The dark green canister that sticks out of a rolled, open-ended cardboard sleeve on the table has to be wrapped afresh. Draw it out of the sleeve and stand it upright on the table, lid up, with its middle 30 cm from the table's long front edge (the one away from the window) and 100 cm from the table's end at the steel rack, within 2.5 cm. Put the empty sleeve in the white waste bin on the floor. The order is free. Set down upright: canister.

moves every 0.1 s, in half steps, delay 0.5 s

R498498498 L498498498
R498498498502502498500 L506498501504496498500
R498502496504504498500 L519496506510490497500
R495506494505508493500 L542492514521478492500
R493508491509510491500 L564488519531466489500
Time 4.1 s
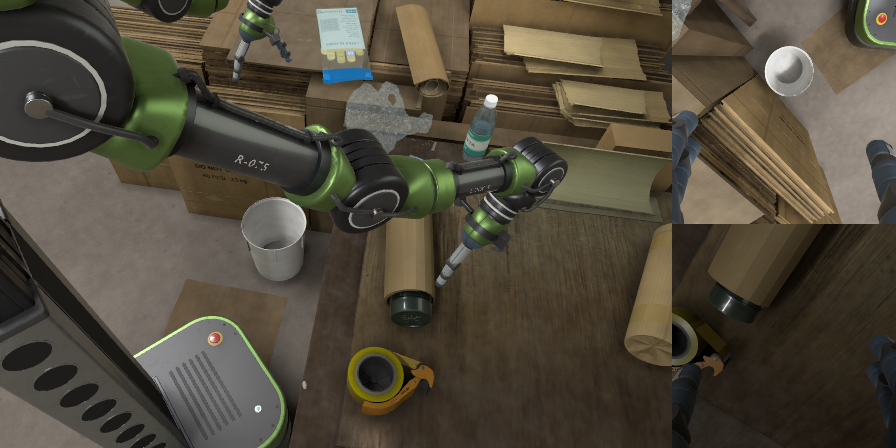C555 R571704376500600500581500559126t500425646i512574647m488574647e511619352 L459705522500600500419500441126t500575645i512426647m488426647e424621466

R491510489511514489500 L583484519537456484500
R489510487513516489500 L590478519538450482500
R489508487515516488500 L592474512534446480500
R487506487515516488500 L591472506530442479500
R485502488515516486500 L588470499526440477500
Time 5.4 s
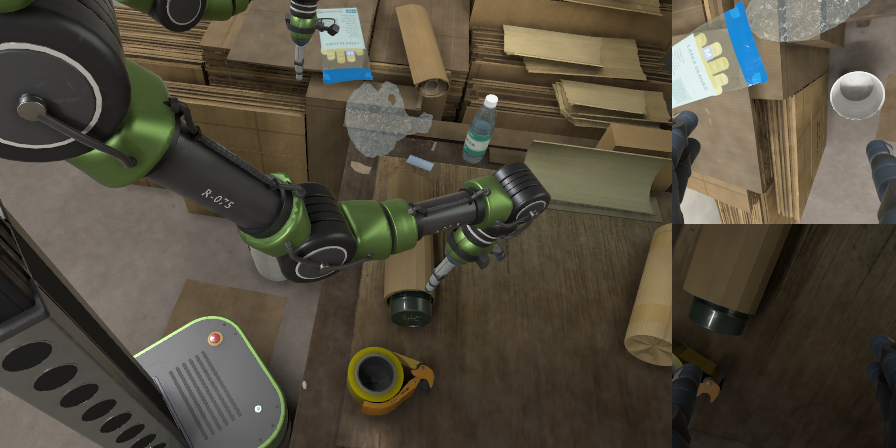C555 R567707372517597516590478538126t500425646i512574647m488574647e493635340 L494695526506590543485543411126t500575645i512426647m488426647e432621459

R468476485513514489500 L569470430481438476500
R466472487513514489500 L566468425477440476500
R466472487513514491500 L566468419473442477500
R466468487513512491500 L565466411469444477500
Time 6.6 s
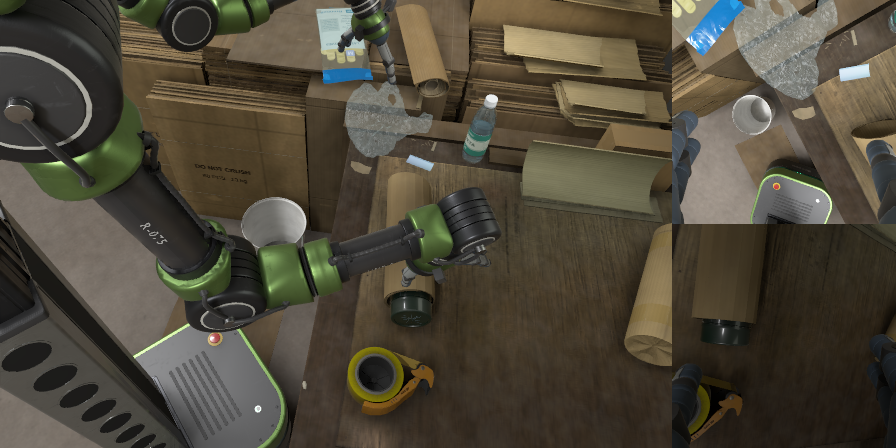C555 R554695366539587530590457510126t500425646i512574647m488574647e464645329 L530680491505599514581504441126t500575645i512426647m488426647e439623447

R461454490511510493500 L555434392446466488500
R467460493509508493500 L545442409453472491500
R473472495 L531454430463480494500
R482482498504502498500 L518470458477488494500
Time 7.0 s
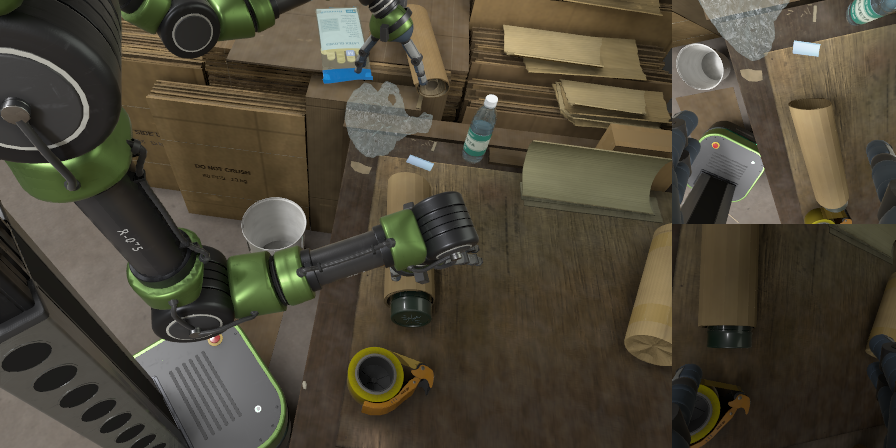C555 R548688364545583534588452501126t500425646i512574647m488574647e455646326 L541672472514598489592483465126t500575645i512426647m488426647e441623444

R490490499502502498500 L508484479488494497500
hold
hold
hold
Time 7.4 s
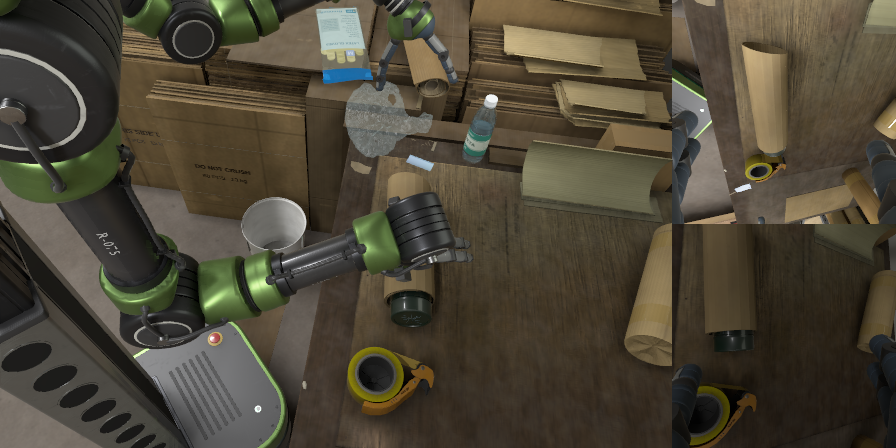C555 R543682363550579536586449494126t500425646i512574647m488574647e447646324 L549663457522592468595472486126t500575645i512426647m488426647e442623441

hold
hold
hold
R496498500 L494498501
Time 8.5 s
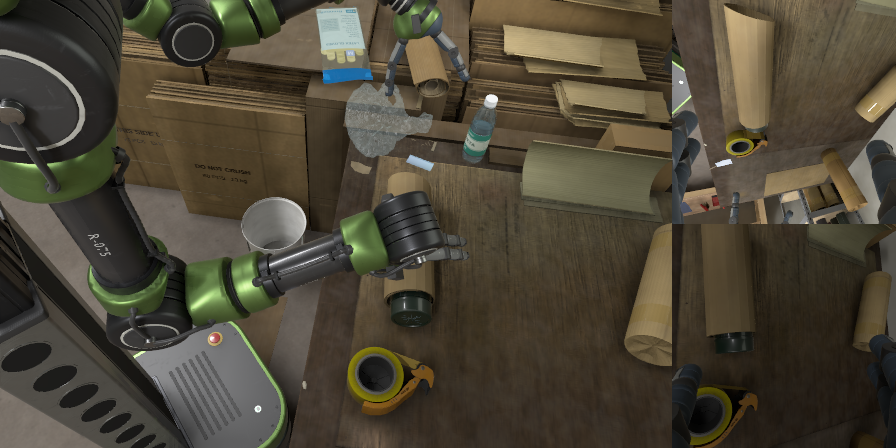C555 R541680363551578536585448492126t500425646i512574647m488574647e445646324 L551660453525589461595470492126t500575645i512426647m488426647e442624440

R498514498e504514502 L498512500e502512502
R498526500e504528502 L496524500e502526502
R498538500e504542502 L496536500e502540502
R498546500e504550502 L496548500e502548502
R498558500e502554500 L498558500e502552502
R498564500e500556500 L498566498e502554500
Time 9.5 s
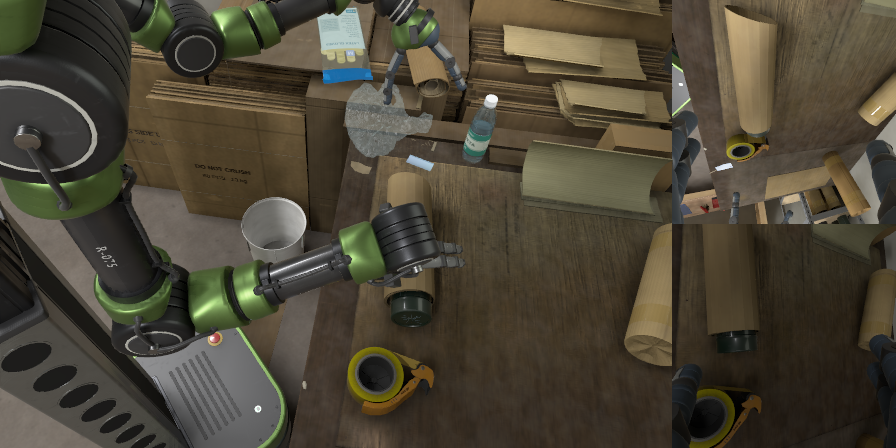C555 R541689363551578536585448492126t500425646i512574647m488574647e445654324 L551668453525589461595470492126t500575645i512426647m488426647e442631440

R498554500e504556502 L498554500e502554502
R498556500e504556502 L498556500e502554502
R498554500e504556502 L498554500e502554502
R498554500e502556502 L496554500e502554502
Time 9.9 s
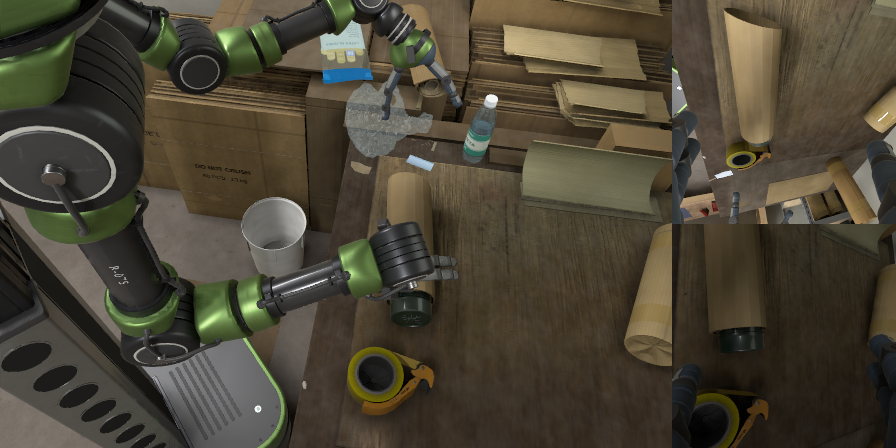C555 R541700363551578536585448492126t500425646i512574647m488574647e445663324 L550680453525589461595470492126t500575645i512426647m488426647e441641440

R498552498e504556502 L496552500e502554502
R498552498e502556502 L496554500e502554502
R498554500e502556500 L498554500e502554502
R498552500e504556502 L498552500e502554502
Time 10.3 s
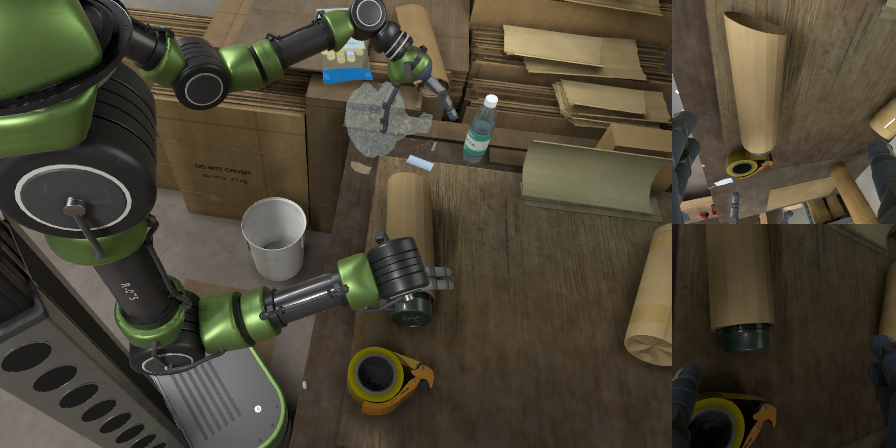C555 R541709363551578536585448492126t500425646i512574647m488574647e445672324 L551689453525589461595470492126t500575645i512426647m488426647e441650440

R498556500e502556500 L498554500e502554502
R498554500e502556500 L498554500e502554502
R498554500e502556500 L498554500e502554502
R496554500e502556500 L498552500e502554502
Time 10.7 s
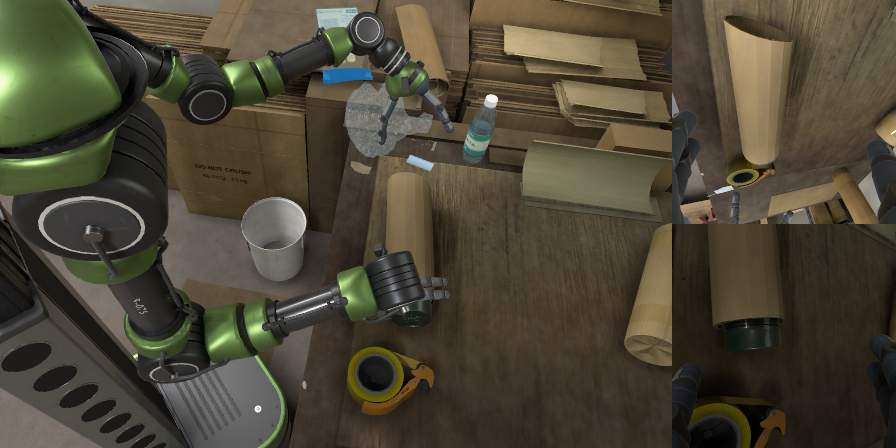C555 R541718363551578536585448492126t500425646i512574647m488574647e445681324 L550698453525589461595470492126t500575645i512426647m488426647e441659440

R496554500e502556500 L496554500e502554502
R498554500e502556500 L496554500e500554500
R498552500e504556502 L496554498e500554500
R498550500e504556502 L498550498e502554502
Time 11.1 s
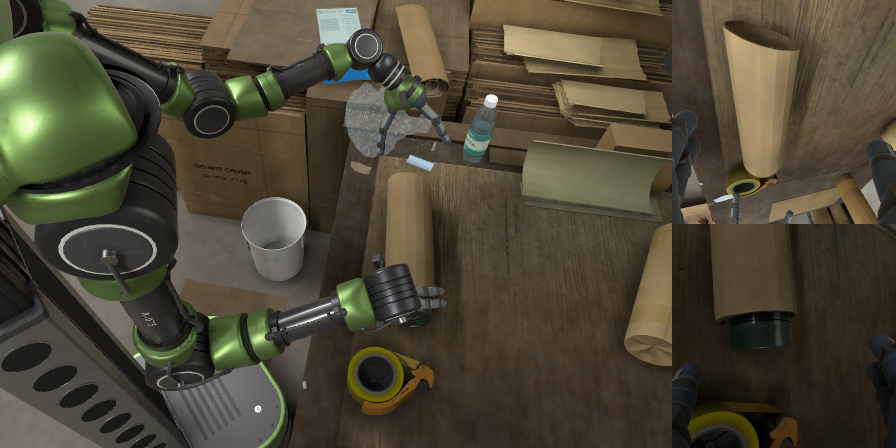C555 R541726363551578536585448492126t500425646i512574647m488574647e445691324 L551706453525589461595470492126t500575645i512426647m488426647e441668440

R498544500e504556502 L498544498e502554502
R498534500e506548501 L498532500e502544502
R498522500e504532502 L498520500e502530502
hold
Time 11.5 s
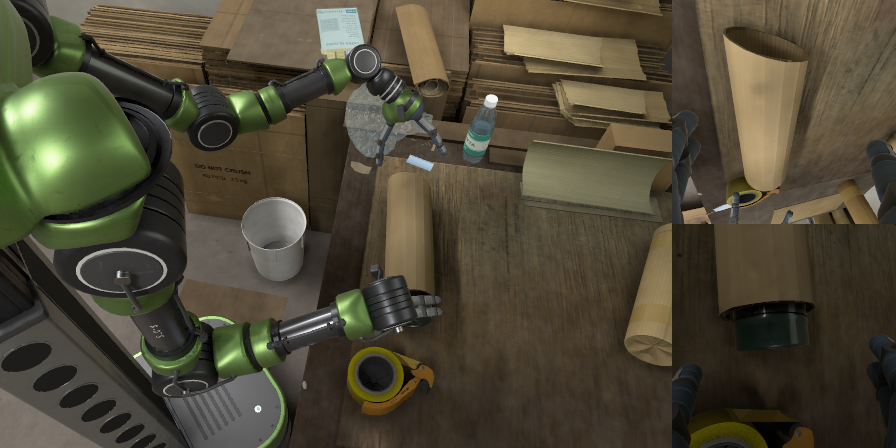C555 R541737363551578536585448492126t500425646i512574647m488574647e445700324 L550716453525589461595470492126t500575645i512426647m488426647e441677440

hold
hold
L496516500
L496536502t500499500i500501500m500501500
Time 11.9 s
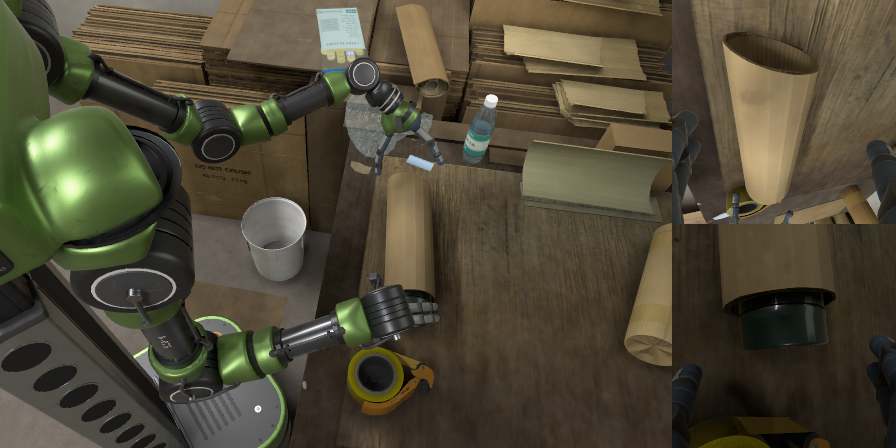C555 R541742363551578536585448492126t500425646i512574647m488574647e445708324 L551722453525589461595470492126t500575645i512426647m488426647e442685440

L498568500
L502590496
L507600487502502498500
L510596481t500497500i500503500m500503500
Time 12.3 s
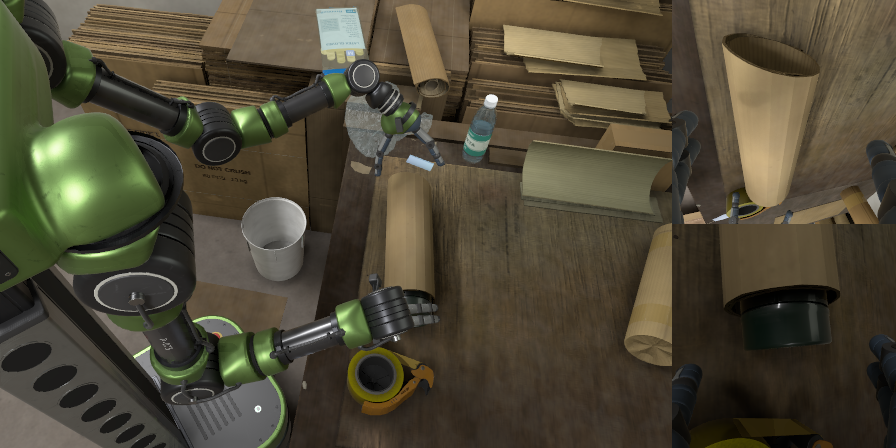C555 R541742363551578536585448492126t500425646i512574647m488574647e445708324 L550723453525589461595470492126t500575645i512426647m488426647e442686440

L512582477t500496501i500503501m500503501
L510568477t500497500i500503500m500503500
L508550481500498500500t500490500i500510500m500510500
L505534487t500489499i500511499m500511499
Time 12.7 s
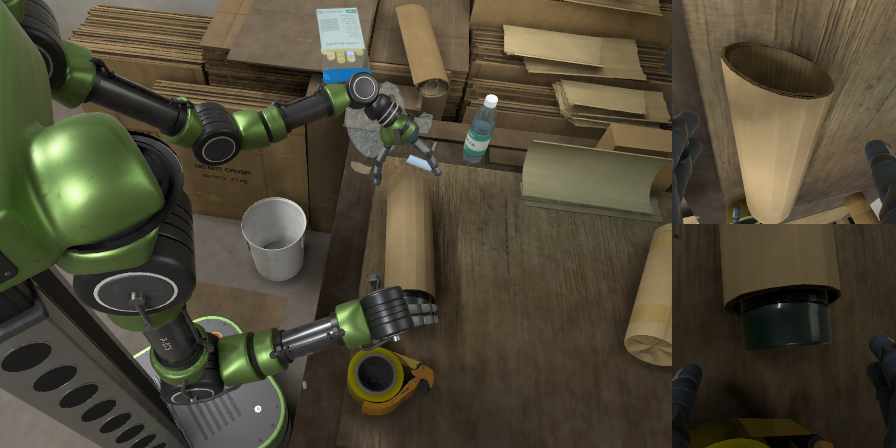C555 R541742363551578536585448492126t500425646i512574647m488574647e445708324 L551735452524589461595470492126t500574645i512427647m488427647e442686440

Lt500490499i500510499m500510499
Lt500501500i500501500m500501500
Lt500498501i500501501m500502501
L498502498t500494502i500504502m500505502
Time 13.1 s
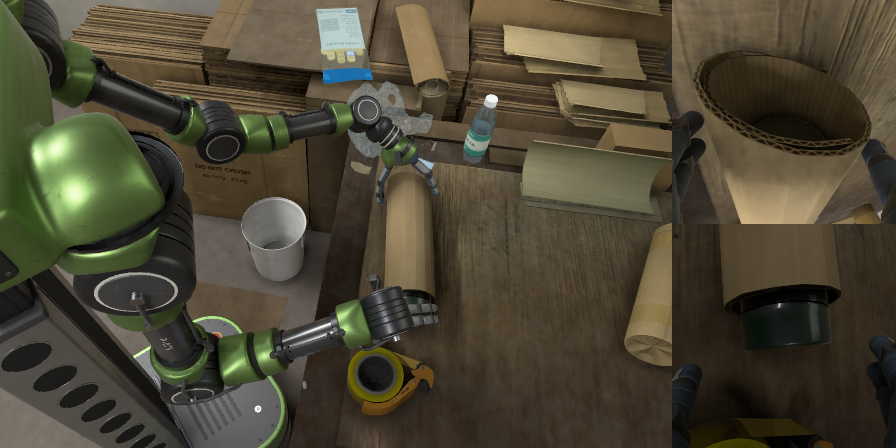C555 R541742363551578536585448492126t500425646i512574647m488574647e445708324 L553748449525589462595470491118t500568646i512433647m488433647e445684439

hold
Lt500492501i500505501m500507501
hold
Li500506500
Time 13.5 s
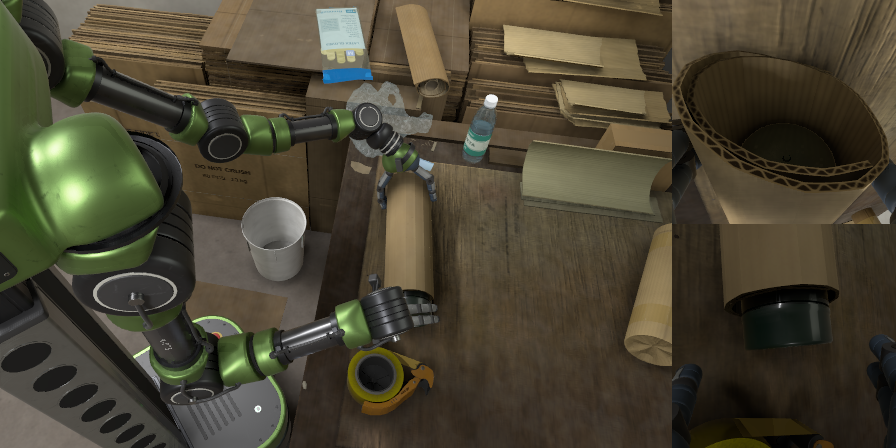C555 R541742363551578536585448492126t500425646i512574647m488574647e445708324 L554750448525589462595470492108t500564645i512439647m488438646e446683439

Lt500494501i500506500m500507501
hold
Lt500494501i500506501m500508501
hold
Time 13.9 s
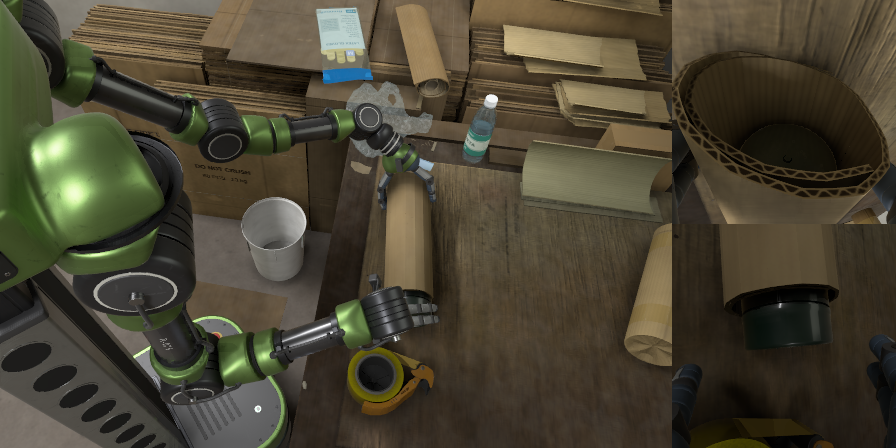C555 R541742363551578536585448492126t500425646i512574647m488574647e445708324 L554750448525589462595470492103t500560646i512440647m488440647e446683439

hold
hold
R505504508t500504500i500496500m500496500
R512512517t500512500i500488500m500488500
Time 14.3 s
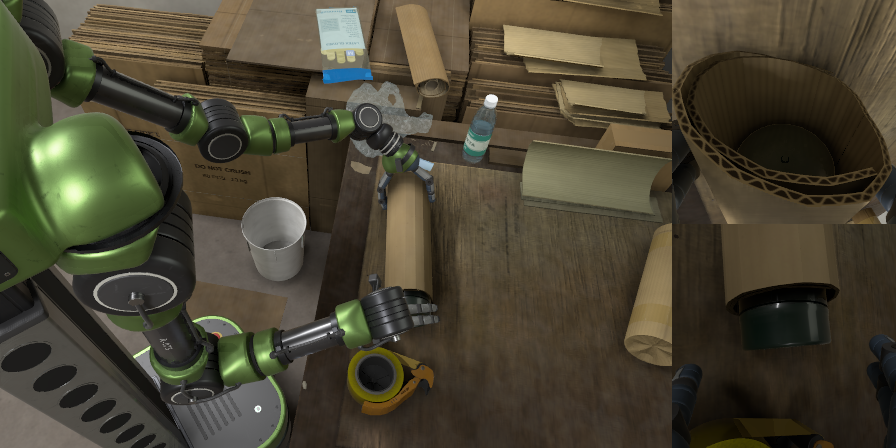C555 R541742363551578536585448492126t500425646i512574647m488574647e445708324 L554750448525589462595470492101t500559646i512442647m488441647e446683439

R523524528t500508500i500496500m500496500
R530532535t500506502i500496501m500496501
R530536533t500501499i500498499m500498499
R525534528t500503499i500492499m500492499
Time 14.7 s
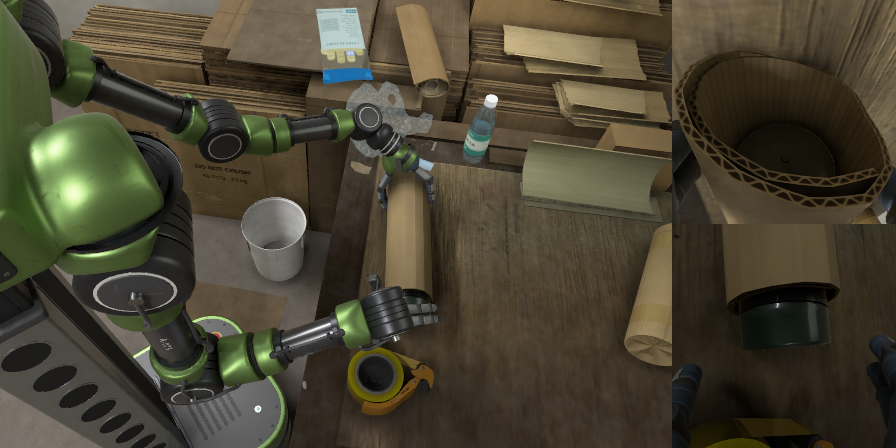C555 R541743363551578536585448492126t500428646i512571647m488571647e445708324 L554750448525589462595470492100t500559646i512443647m488442647e446683439

R518526518t500505500i500498500m500498500
R511518509t500509501i500494501m500494501
R505508506502498500500t500502500i500497500m500497500
R502502502t500502499
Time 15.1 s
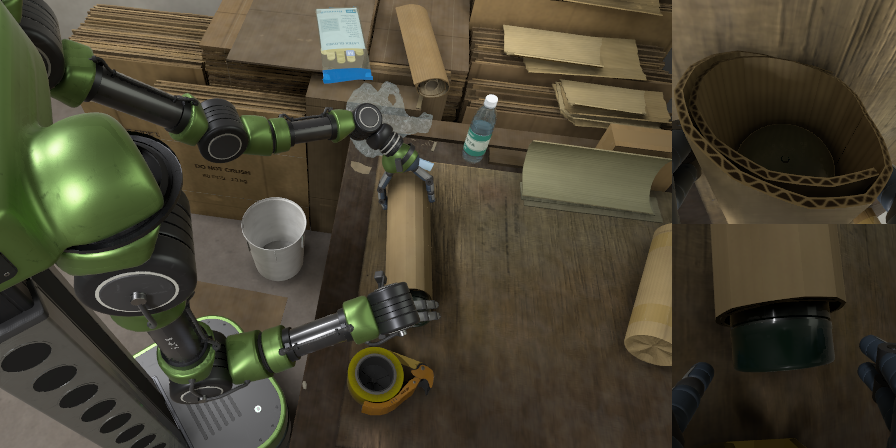C555 R546747368551578536585448492112t500435647i512565647m488565647e450708325 L554750448525589462595470492099t500559646i512443647m488442647e446683439

Rt500501500
R498500500500500500500t500512501i500493501m500493501
R498500500t500506500i500494500m500494500
Rt500500499i500499500m500499500 Lt500493501i500505500
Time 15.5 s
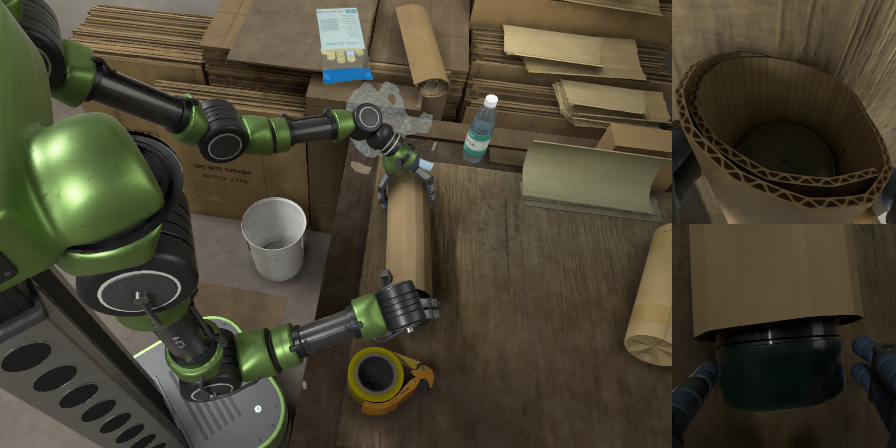C555 R548751370551578537585448493099t500442646i512558647m488558647e452708325 L554750448525589462595470492099t500559646i512443647m488442647e446683439

Rt500506500i500495500m500495500
Rt500518500i500487501m500488501
Rt500527497i500479499m500479499
hold
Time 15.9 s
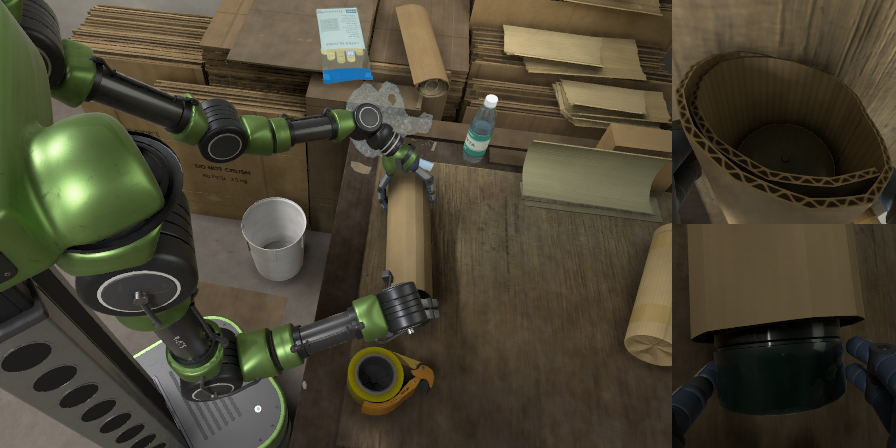C555 R548751370550578537585448493088t500448647i512553647m488553647e452708325 L554750448525589462595470492099t500559646i512443647m488443647e446683439

Rt500526496i500478498m500479498
Rt500526497
Rm500480499
Rt500525498i500480499m500481499
Rt500524498i500481499m500482499
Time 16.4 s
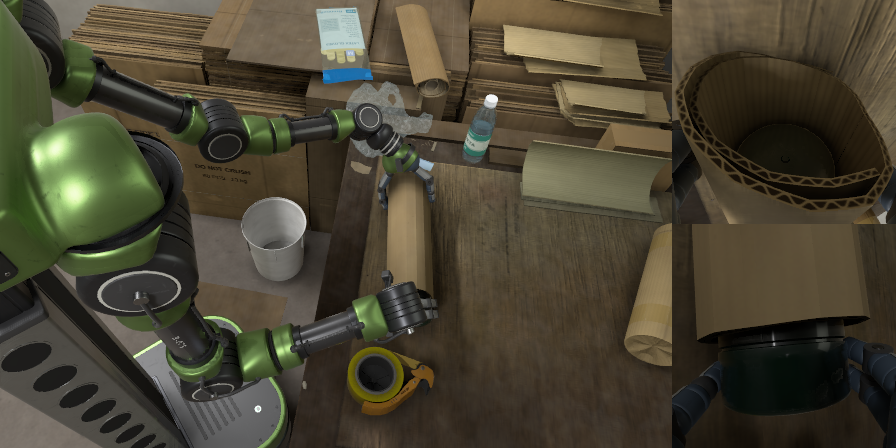C555 R548752370551578537585448493083t500450645i512551647m488550647e452708325 L554750448525589462595470492098t500559646i512443647m488443647e446683439

Rt500523498i500482499m500483499
hold
Rt500522498m500484499
R498496500
hold
Rt500521499i500483500
hold
Rt500520499m500485499
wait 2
R507484493497496492500t500525498i500480499m500481499 L497492506498498498500
R519472486496492484500t500526498i500479499 L494484517498492498500
R529456475493486475500m500480499 L487472534495486494500
R534446464495482468500 L479464550495482490500
R533440450494480462500 L471460567495480487500
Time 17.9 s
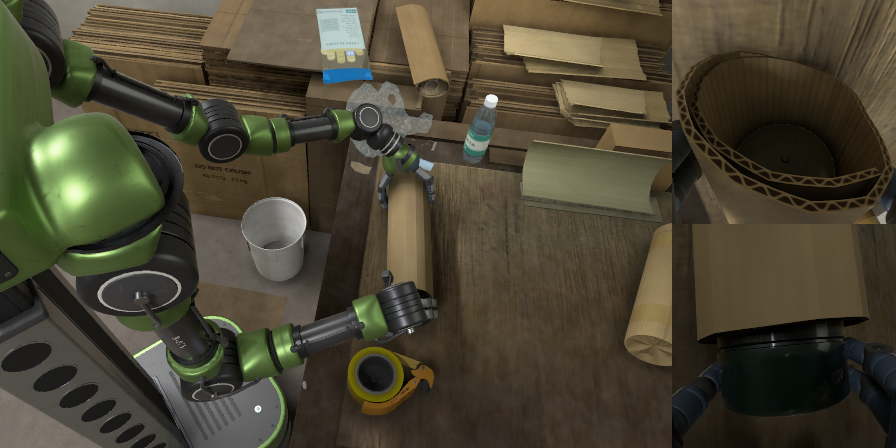C555 R548751370550578537585448493084t500449645i512551647m488550647e452708325 L554750448525589462595470492098t500558646i512443647m488443647e446683439

R532438440496480458500 L462462580494480483500
R533442434497482454500 L457466591496480478500
R533448430499482454500 L454472597497482476500
R535456430501484452500 L454478599499482474500
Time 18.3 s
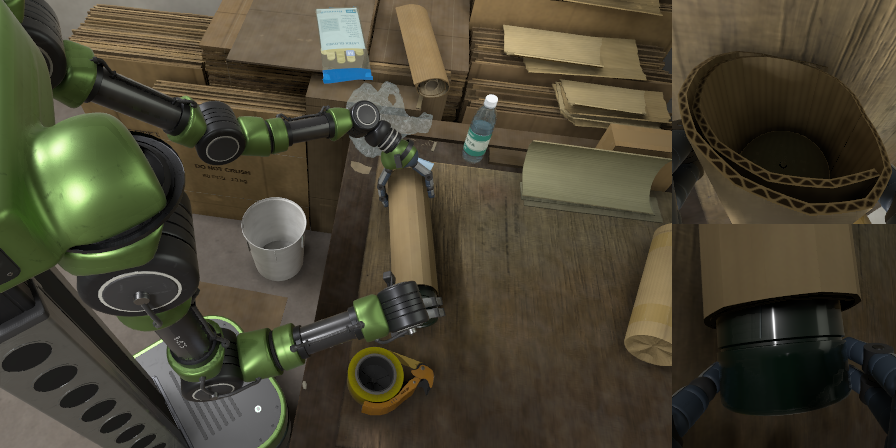C555 R554745366557572539578437502084t500450645i512551647m488550647e452708325 L552746453531587462594467500097t500558646i512444647m488444647e442686439

R535464432505486451500 L454482597501484476500
R533472436507488451500 L456486595502486478500
R530476441509490453500 L457482591504490481500
R519476454506492459500 L463472586509496487500
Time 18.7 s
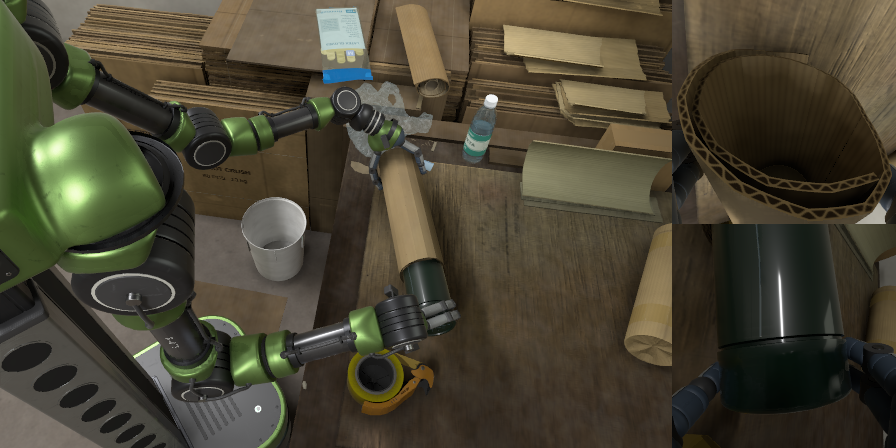C555 R559737358567559545562422511084t500450645i512551647m488550647e448708325 L547741466543582463590458510097t500558646i512444647m488444647e433691442

R511468471503494468500 L468458580515500494500
R496446496493496477500 L469440572522504500500i500505500m500505500
R484426520486498485500 L465428564529508505500t500496500i500506501m500506500
R474408541475500489500 L450418556535512506500t500495500
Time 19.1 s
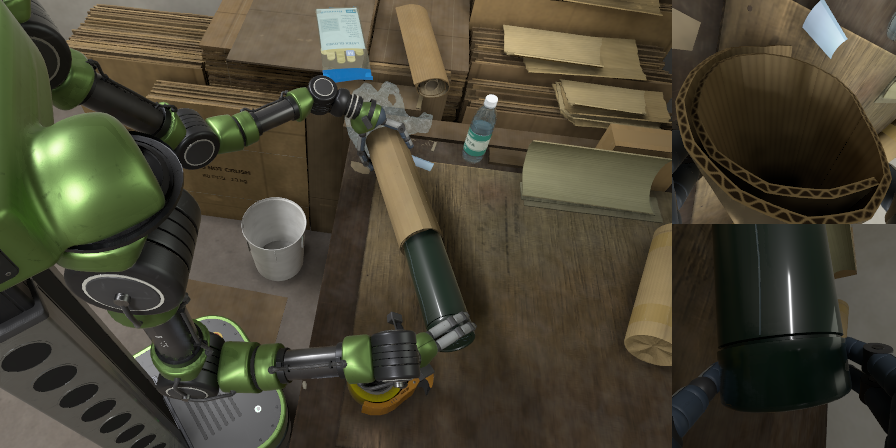C555 R565731347576539552537408514083t500449645i512550647m488550647e444708325 L541739482556576468583446517097t500558646i512444647m488444647e426694445

R472396555467500491500 L435414551539514508500
R477394565461500490500 L417416547545514507500t500495500i500505500m500505500
R483400566457500491500 L402420543547514507500t500495500i500505500m500505500
R491410565453500489500 L391428538551514507500t500495500i500505500m500505500
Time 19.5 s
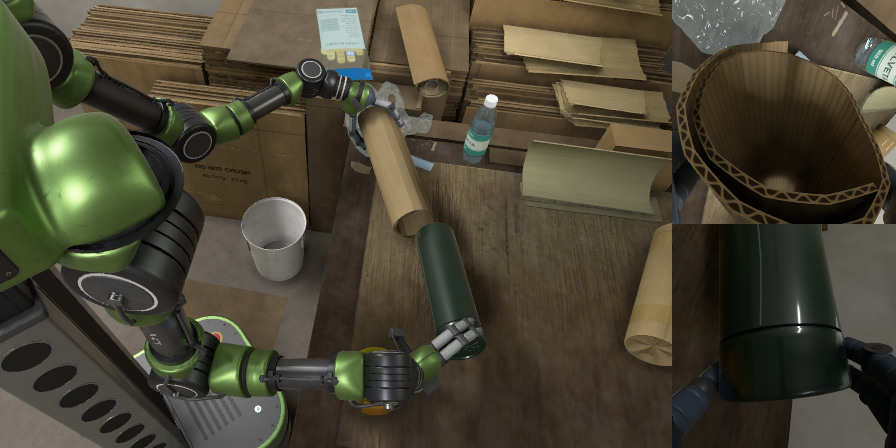C555 R566724345579529554522404518083t500449645i512550647m488550647e441708326 L536731494557578476582443510092t500555646i512446647m488446647e424693449

R497420565451500489500 L383434533551514507500t500494500i500505500m500506500
R501428562450500487500 L378442529551514505500i500506500m500506500
R505436562450498487500 L374448525551514505500t500494500i500506500m500506500
R508444559451498489500 L372456522551514503500
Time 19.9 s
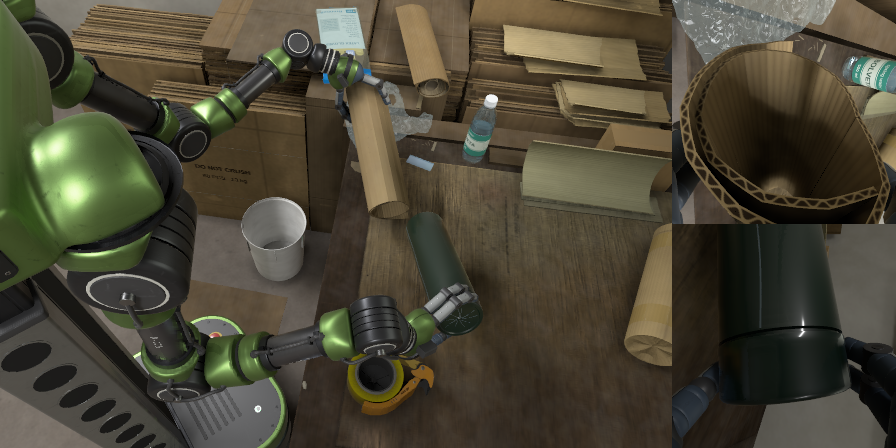C555 R562706356581537545517411543083t500449645i512550647m488550647e443708324 L521716504553585494584447487087t500553646i512448647m488448647e420695449

R512450557451500489500 L369462518551514503500t500494500i500506500m500506500
R514458557451500489500 L369470516550516501500
R514462555450500487500 L369478514550516501500t500493500i500506500m500506500
R516468555450500487500 L371488514550516499500
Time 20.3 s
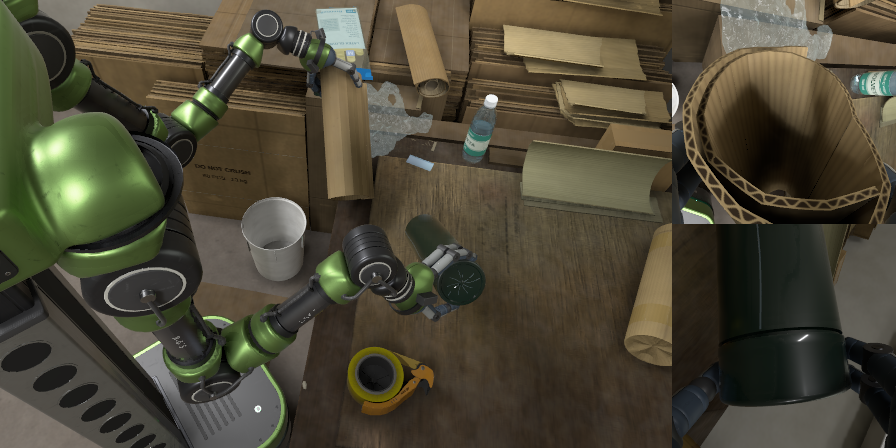C555 R563697364583543535512425565083t500449645i512550647m488550647e454708326 L504707509551585513584455469083t500551646i512450647m488450647e411700445

R518474552449500489500 L371496512550516499500t500494500i500506500m500507500
R519482550449500489500 L374508509552516496500t500494500i500507500
R521488550451500489500 L378520507552516496500
R521496546453500489500 L388536506550516495500t500493500m500506500
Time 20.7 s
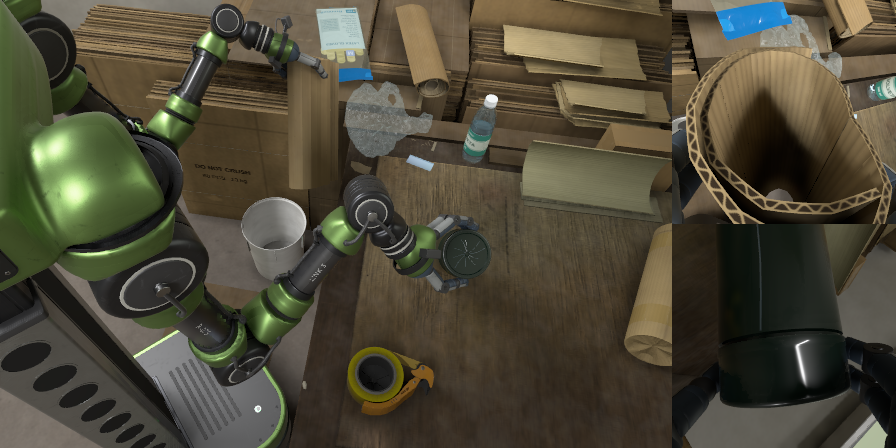C555 R565690374586546522507447584083t500449645i512550647m488550647e464707335 L483702512552579532580467451079t500548646i512452647m488452647e400704438

R521500542457498489500 L402548506546518493500
R518508534465498492500 L422560504540516494500t500493500i500507500m500506500
R513514527473500493500 L442564502534514494500
R508516517483500496500 L464554500524510495500
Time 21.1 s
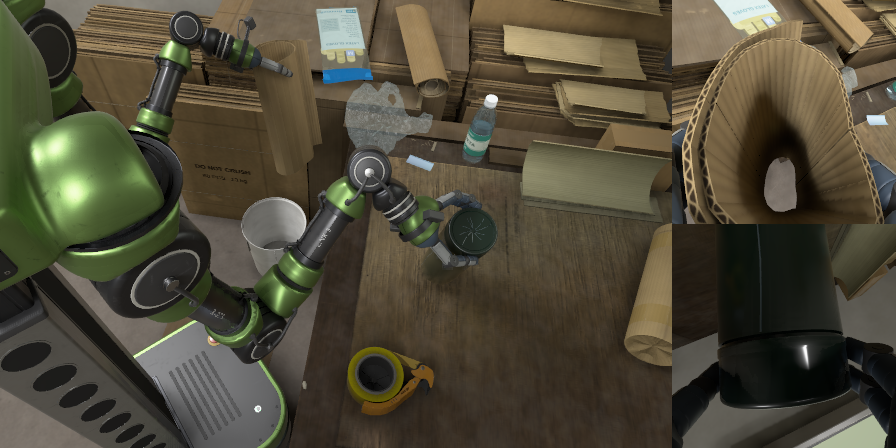C555 R569687382589546508505474596083t500450645i512550647m488550647e469705344 L463702515557566549575483436075t500547646i512455647m488455647e390708427

R505518510 L480538498516508496500
R502512504 L490522499508504499500t500493499i500507499m500506499
hold
hold
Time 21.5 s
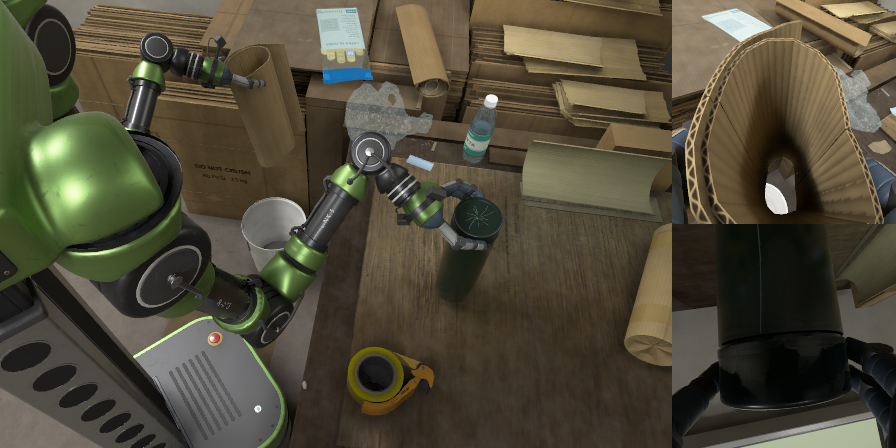C555 R572688389591541498504497600083t500450645i512551647m488550647e471703349 L448712516565550557567498426071t500545646i512456647m488456647e386708416

hold
L500498498
hold
hold
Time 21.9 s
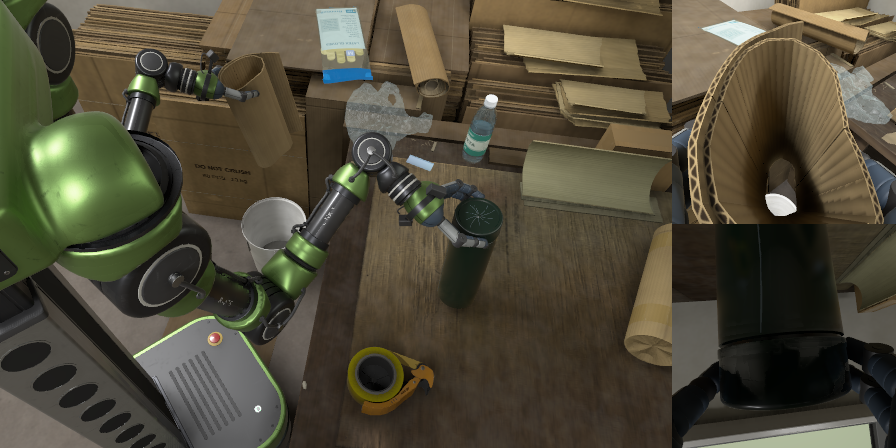C555 R573691390591541497504500600083t500450645i512551647m488550647e472703349 L446716516567546558565501424068t500543645i512458647m488458647e386708413

hold
R498498496 L500498498
hold
L500498496
hold
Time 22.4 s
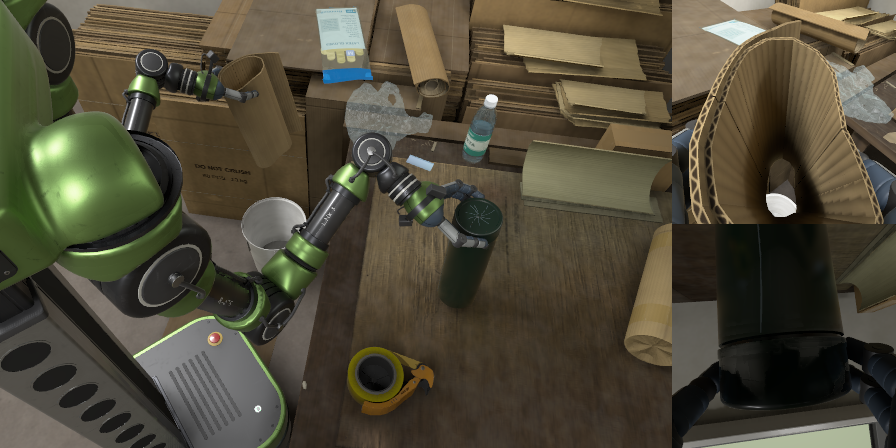C555 R573691390591541497504499600083t500450645i512551647m488550647e471703349 L446716516567547558565501424067t500542645i512458647m488459646e386708413

L500498498
hold
hold
hold
R498500498500500502500
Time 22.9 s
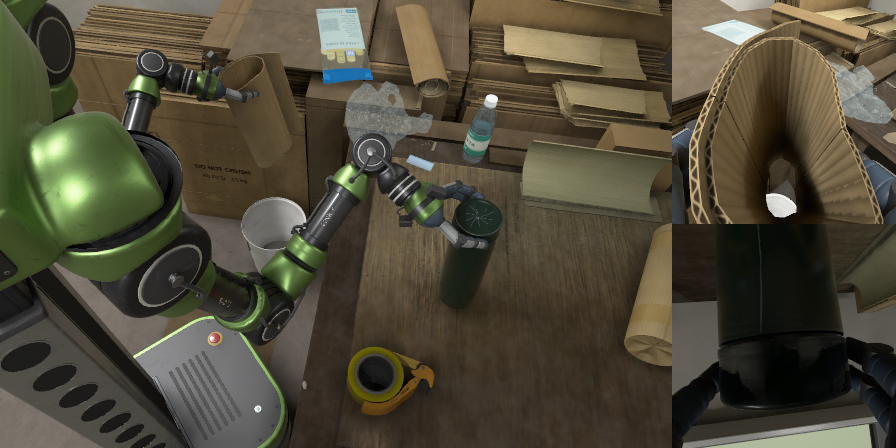C555 R573691389591541497504499600083t500450645i512551647m488550647e471703349 L447716516567547558565501424067t500542645i512458647m488459646e386708413

R498502498501500506500
R498502498501500508500
R498502498503500508500
R498502498503500508500
R496502498503500506500
R496504498
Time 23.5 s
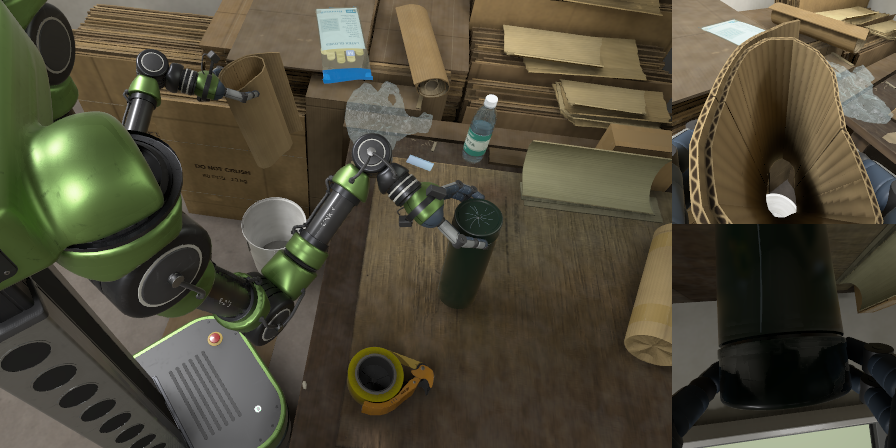C555 R573691389591541497504499600083t500450645i512551647m488550647e472703349 L447716516567547558565501424067t500542645i512458647m488459646e386708413

R498504498500500502500
R498504498
R498504498
R498504498
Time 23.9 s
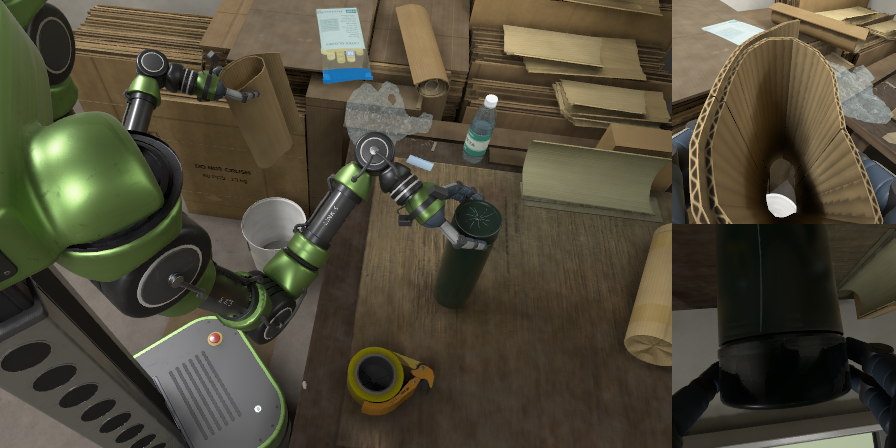C555 R573692389589546497504498600083t500450645i512551647m488550647e472702350 L447716516567547558565501424066t500542645i512458647m488459646e386708413

R498506498 Lt500493500i500508499m500506500
R498496498
hold
hold
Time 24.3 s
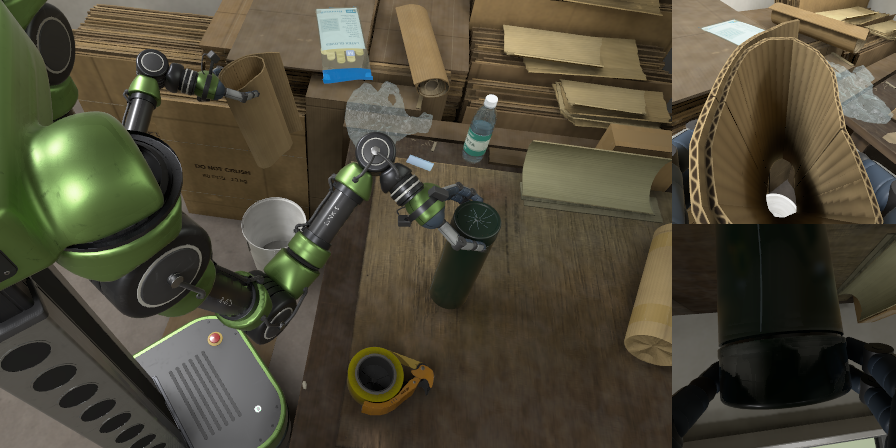C555 R573693389588547497504498600083t500450645i512551647m488550647e472703350 L447716516567547558565501424066t500542645i512458647m488459646e386708413

hold
hold
hold
R498498498t500520499i500485499m500485500
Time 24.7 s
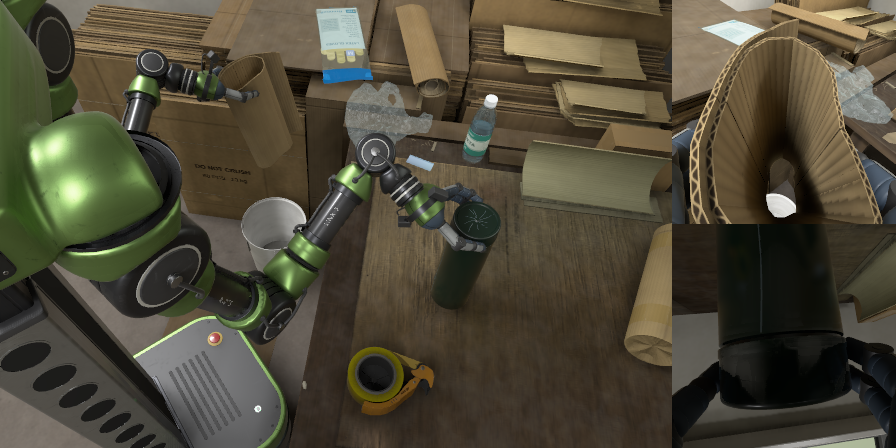C555 R573693389588547498504498600083t500450645i512551647m488550647e472703349 L447716516567547558565501424063t500541645i512460646m488460647e386708413

Rt500507500i500495500m500495500
Rt500499500i500501500m500501500
Rt500498500i500502500m500502500
Rt500497500i500503500m500503500
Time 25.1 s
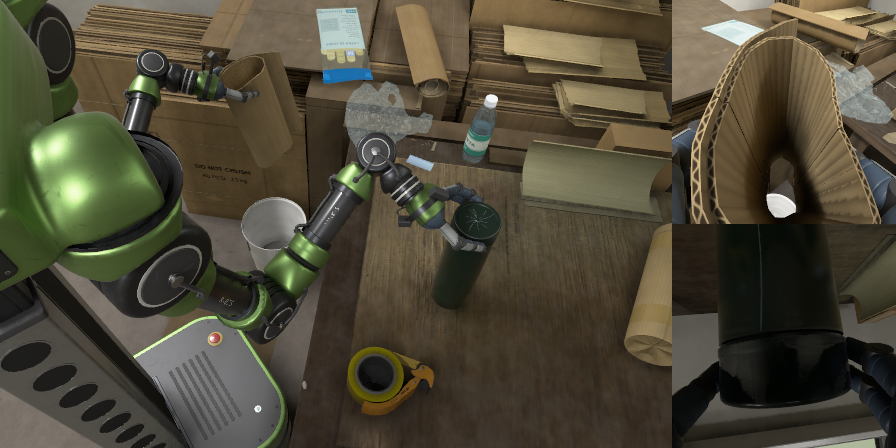C555 R573693389588547497504498600083t500450645i512551647m488550647e472703350 L447716516567547558565501424063t500540645i512460646m488460647e386708413

Rt500496500i500504500m500504500
Rt500491500i500508500m500508500
Rt500493500i500505500
Rm500504500
Rm500501500
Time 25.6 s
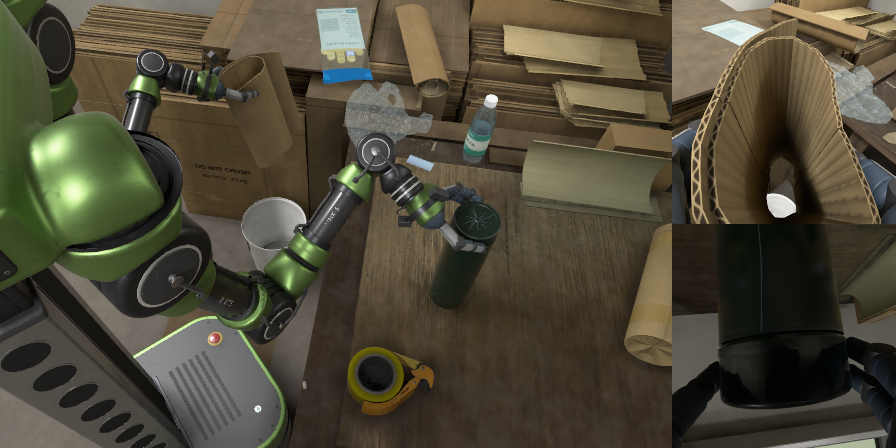C555 R573693389588547497504498600089t500447645i512554647m488553647e472703350 L447716516567547558565501424063t500540645i512460646m488461647e386708413

Rt500496501i500504500m500503500
R492496499t500490501i500510500m500510500 L498502500498500502500
R484492500t500491500 L498506500496500504500
R470482501500500496500 L498516502495500511500
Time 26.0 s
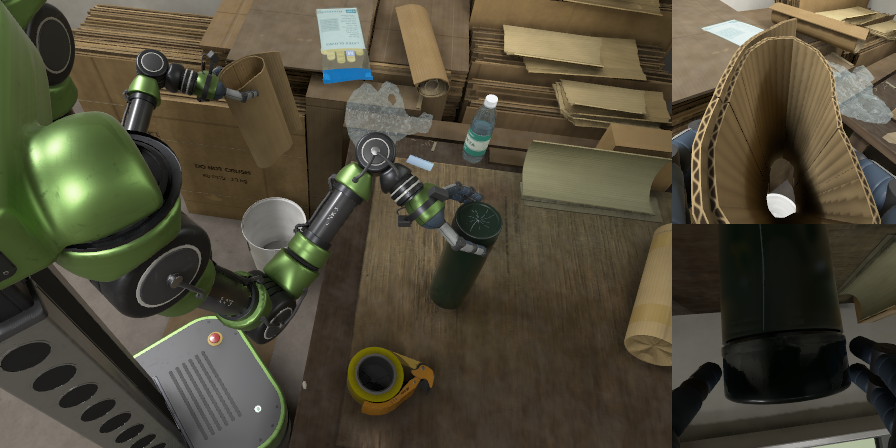C555 R573693389588547497504498600103t500439645i512560647m488560647e472703350 L447716516567547558565501424063t500540645i512460646m488461647e386708413

R458472502499502494500 L498524504492500515500
R455454509499506488500 L496528504490500517500
R460436516496510482500 L496526504490500517500
R485424526495514476500 L496520502491500513500
R507422529495518474500 L498512502495500511500
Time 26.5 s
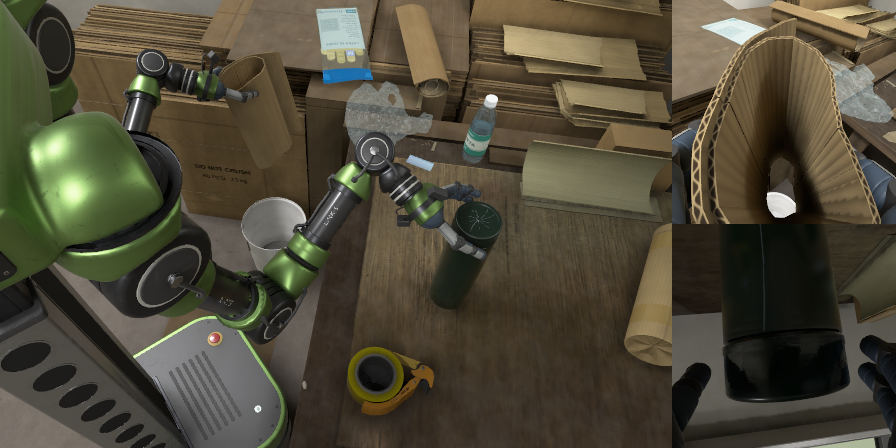C555 R571692390589546497504498600123t500430646i512569647m488570647e472703349 L447717516566549557565501424062t500540645i512460646m488461647e386708414

R523436526498516478500
R524454518498512484500 L500502498
R517474508499506490500
R508486501
